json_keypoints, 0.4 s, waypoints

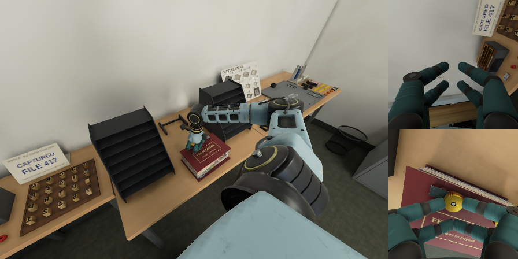R 401 -416 80, 0 0 -100, 20 -98 0, 19, tips 19 -17 108, 19 18 108, -19 5 107, -19 -5 107. L 550 300 333, 98 0 -17, -17 0 -98, 13, tips 19 15 131, 19 -15 131, -19 -15 131, -19 15 131. Base. Head -49 43. Camera 107 -63 646, 48 -55 -68, -75 -66 0
{"right": {"points": [401.0, -417.0, 199.5, 397.1, -397.5, 79.6, 404.8, -435.4, 79.4], "thumb": [18.6, -16.9, 107.7], "index": [18.6, 18.0, 107.7], "middle": [-18.6, 4.9, 106.9], "ring": [-18.6, -5.0, 107.1]}, "left": {"points": [431.5, 300.2, 353.7, 546.9, 300.4, 316.6, 552.6, 300.5, 349.5], "thumb": [18.8, 15.1, 130.8], "index": [18.6, -14.5, 130.5], "middle": [-18.6, -15.2, 131.2], "ring": [-18.6, 14.9, 131.0]}, "base": [0.0, 0.0, 0.000], "head": [-0.853, 0.753]}

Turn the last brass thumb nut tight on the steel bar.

{"right": {"points": [400.6, -412.4, 199.9, 400.9, -400.1, 80.0, 400.0, -423.7, 79.9], "thumb": [18.6, -7.3, 101.5], "index": [18.6, 4.4, 97.5], "middle": [-18.6, -6.2, 97.4], "ring": [-18.6, 7.8, 96.3]}, "left": {"points": [431.7, 300.3, 353.6, 547.0, 300.6, 316.5, 552.8, 300.7, 349.4], "thumb": [18.7, 14.4, 130.8], "index": [18.6, -14.1, 130.5], "middle": [-18.6, -15.0, 131.1], "ring": [-18.6, 14.4, 131.1]}, "base": [0.1, -0.2, 0.000]}
